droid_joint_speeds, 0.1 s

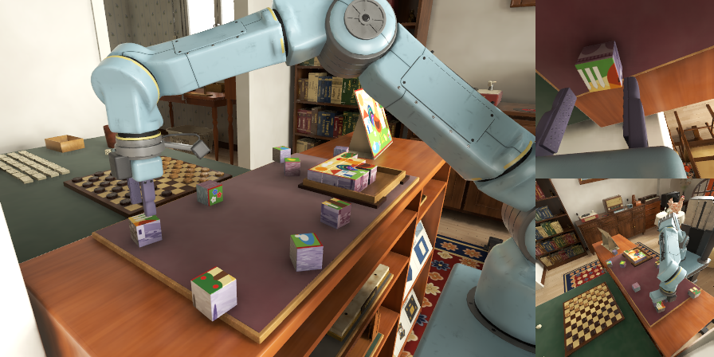R joints -17 46 33 68 -50 87 -54, 572 349 83, 0 0 -100, -98 20 0, 52. Torso joints 348. Base. Camera 125 609 309, 58 -74 -34, -78 -62 0

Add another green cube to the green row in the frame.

[0.00, 0.01, 0.00, 0.01, 0.00, -0.03, 0.02, 0.27, 0.000, 0.000, 0.000, 0.00]
